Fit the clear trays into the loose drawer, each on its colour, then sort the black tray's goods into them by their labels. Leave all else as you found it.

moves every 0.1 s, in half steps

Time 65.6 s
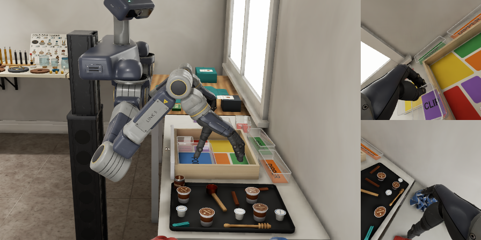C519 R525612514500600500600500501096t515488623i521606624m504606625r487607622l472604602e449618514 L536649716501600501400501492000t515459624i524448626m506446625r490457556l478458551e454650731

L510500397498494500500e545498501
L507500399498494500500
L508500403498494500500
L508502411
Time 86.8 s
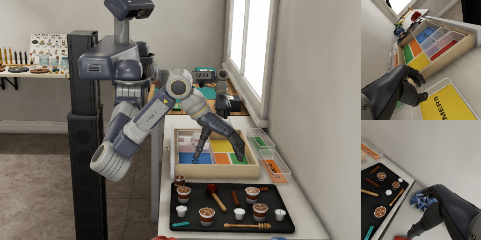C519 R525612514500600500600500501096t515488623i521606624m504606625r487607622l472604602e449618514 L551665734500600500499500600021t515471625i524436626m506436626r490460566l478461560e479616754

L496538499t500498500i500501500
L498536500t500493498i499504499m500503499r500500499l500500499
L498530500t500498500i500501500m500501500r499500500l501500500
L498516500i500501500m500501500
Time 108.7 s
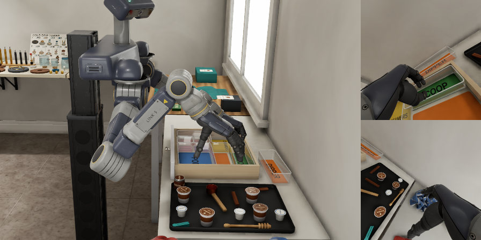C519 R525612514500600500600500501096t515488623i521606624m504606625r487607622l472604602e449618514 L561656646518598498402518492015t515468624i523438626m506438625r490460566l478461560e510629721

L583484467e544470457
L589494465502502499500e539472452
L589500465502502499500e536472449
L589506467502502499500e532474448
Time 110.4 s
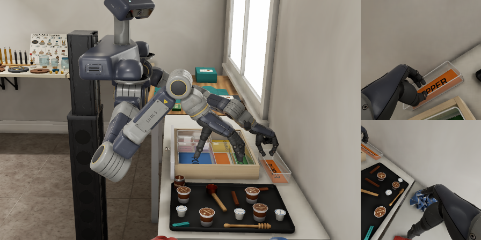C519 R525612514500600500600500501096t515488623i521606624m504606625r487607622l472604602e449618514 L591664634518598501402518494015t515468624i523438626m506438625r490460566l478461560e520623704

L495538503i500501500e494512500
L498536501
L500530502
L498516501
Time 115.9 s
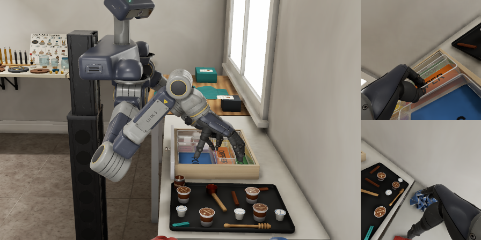C519 R525612514500600500600500501096t515488623i521606624m504606625r487607622l472604602e449618514 L538664648523597499403523496000t516460624i524449626m507448625r490457556l478458550e503633725

L497516503
L498510501
hold
L500500502
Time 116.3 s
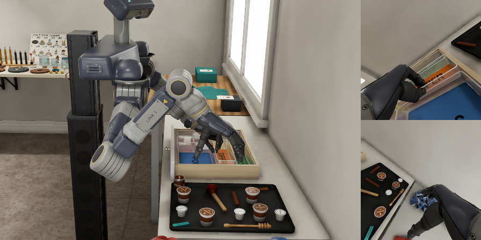C519 R525612514500600500600500501096t515488623i521606624m504606625r487607622l472604602e449618514 L538666648524597499403524496000t516460624i524449626m507448625r490457556l478458550e502634726

hold
L500500502
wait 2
Lt503479492i496513495m498510495
Lt500501500i500501500m500501500
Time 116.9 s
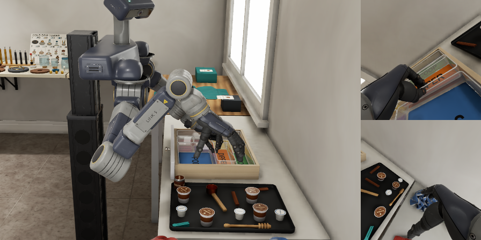C519 R525612514500600500600500501096t515488623i521606624m504606625r487607622l472604602e449618514 L538666648524597499403524496000t515460624i524448626m506447625r490457556l478458550e502634726

Lt500501500i500499500m501499500
Lt500502500i501495501m501498500
Lt500503499i500494500m500497499
Lt500507500i500490499m500492499r500501502l500501501
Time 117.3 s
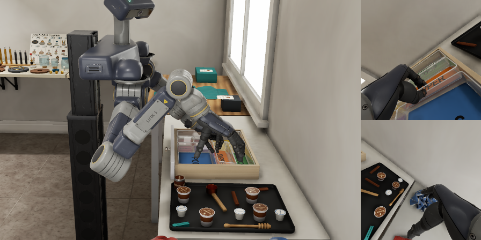C519 R525612514500600500600500501096t515488623i521606624m504606625r487607622l472604602e449618514 L538666648524597499403524496003t515463624i524446627m507445625r490457556l478458550e502634726

Lt500508500i499494497m500493500r500503503l501502505
Li500491499r500502506l500501504
Lt500500501i500497500r500501504l500500504
Ll501501504
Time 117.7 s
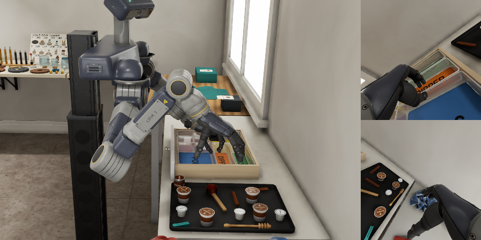C519 R525612514500600500600500501096t515488623i521606624m504606625r487607622l472604602e449618514 L538666648524597499403524496017t515469625i524437626m507438625r490460561l478460556e502634726

Lt500498500r500500502
Lr500500502l501501503
Lr500500502l500500502
Lr500500502
Lr500500502
Lr500500502
Ri501500500r500492501l500499501
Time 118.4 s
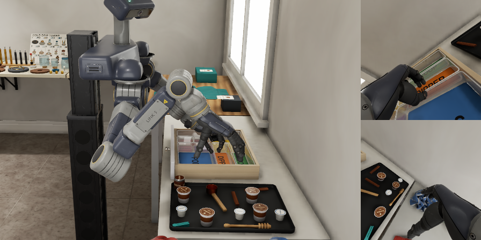C519 R525612514500600500600500501096t515488623i521606624m504606625r487606622l472604602e449618514 L538666648524597499403524496015t515468624i524438626m507438625r490460566l479461560e502634726

Ri502500500m501500500r500462496l502480507
Rm502500500r502438471l505448498
Rm502500500r503449450l507439471
Ri501500500r503477452l505461452
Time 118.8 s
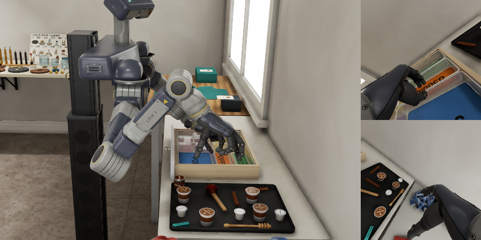C519 R525612514500600500600500501096t515488623i523606624m506606625r490541582l478542587e449618514 L538666648524597499403524496015t515468624i524438626m507438625r490460566l479461560e502634726

Rl502488465
Rr500500492l500501484
Rr500500498l501500497
R502498509500496500500t500508501i500489501m500492500l500501497 L498486501t500509500i500492500m499491500
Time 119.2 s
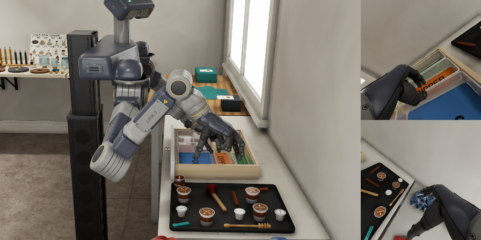C519 R525612514500600500600500501096t515488623i524605624m506606625r490540567l479538562e449618514 L538666648524597499403524496015t515468624i524438626m507438625r490460566l479461560e502634726

R509498521500488500500t500512501i500485501m500488500 L498464501t500517500i500483500m499483500
R520498534500480500500t500513501i500487500m500488500 L500436502t500524500i500477500m500477500e524486487
R529498547500472500500t500512500i500490500m500488500 L499410504t500520500i500481500m500481500e536478480
R534498554500466500500t500506500i500495500m500490500 L498398510t500512500e536472480
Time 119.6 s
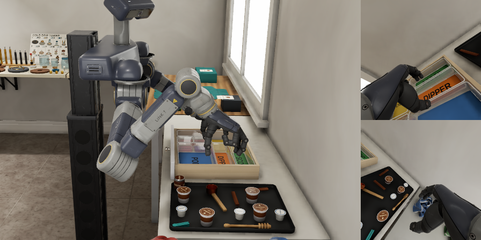C519 R531612522499600500598501519069t515505624i524587625m506589625r490540566l478539560e454618513 L538650648524597498403524496066t515493625i524413626m506413625r490460566l479461560e507631723

R535498556500464500500t500505500i500497500m500495500 L496398524500502502500m500496500e529466493
R535498556500464498500t500504500i500498500m500499500e527478492 L496412548501504504500
R535498558500466498500t500513500i500494500m500496500r500500498l501500498e525474492 L497436578500506506500
R533498558500466500500t500503500i500498500m500498500r499500500l501500500e540480496 L495462600500508506500
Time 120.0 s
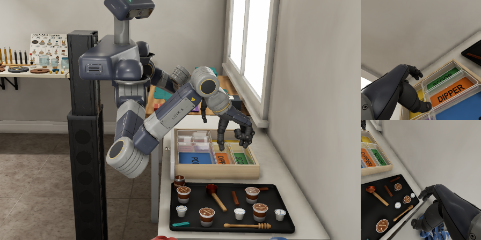C519 R539612534500600500589500545055t515513625i524582625m506584625r490540565l479539559e461614512 L538633661520598498402520500071t515496624i524411626m506411625r490460566l479461560e507625729

R535498558500464500500t500498500i500502500m500499500r500500501 L493484610500510506500
R535498556500464498500i500503500r500500501l500500501 L495496610502510509500
R535498556500466498500 L495500610502510509500
R536498554500466500500 L495500610502510509500
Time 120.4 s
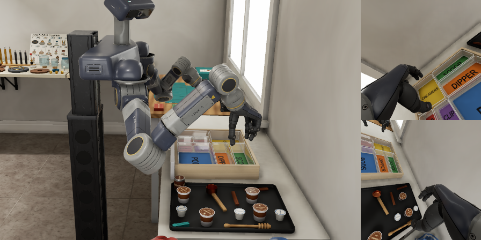C519 R547612547500600500574500567060t515509624i524585625m506584625r490540566l479539560e473611513 L537632685514599497401514508071t515496624i524411626m506411625r490460566l479461560e480629746

R536498554500464500500 L495500610502510509500e380510525
R535500556500464500500 L497500611502510507500e397502515
R535500556500466498500 L497500611502510507500
R536500554500466498500 L495500610502510509500
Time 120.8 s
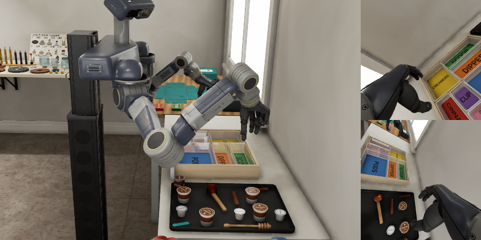C519 R556612559500600500553500585060t515509624i524585625m506584625r490540566l479539560e486608516 L536632709508600497402508515071t515496624i524411626m506411625r490460566l479461560e457631750

R536502554500466500500 L495500610502510509500
R534516554500466500500e551492527 L495500608504510507500
R532540552500468498500e541504527 L493500608504510507500
R525568539500474498500 L493502593504508507500
